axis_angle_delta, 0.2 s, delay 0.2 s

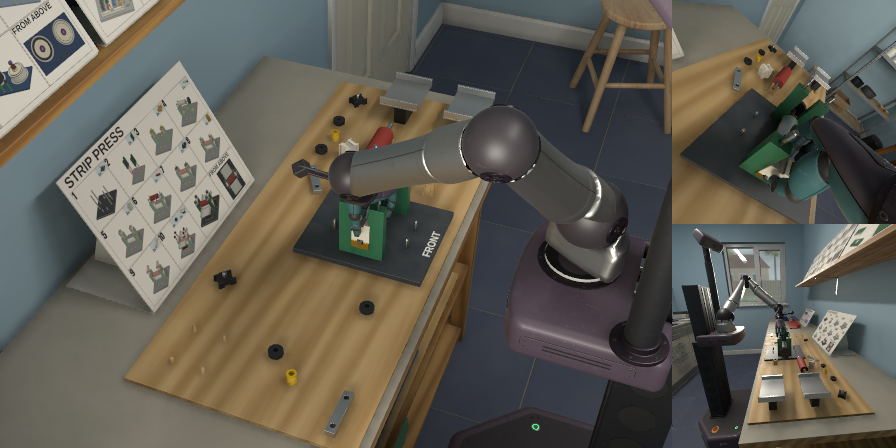R 462 -22 103, 3 -3 -100, 3 -100 3, 35, tips 15 22 125, 21 71 125, 4 71 126, -13 70 122, -27 71 110. Base. Camera 15 1202 1237, 28 -70 -66, -93 -38 0

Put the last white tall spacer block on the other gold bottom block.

position: 0.1 0.0 1.1; gripper: 3.4; thumb: 0.0 0.1 0.0; index: 0.0 0.0 0.0; middle: 0.0 0.0 0.0; ring: 0.0 0.3 0.0; little: 0.0 0.2 0.0
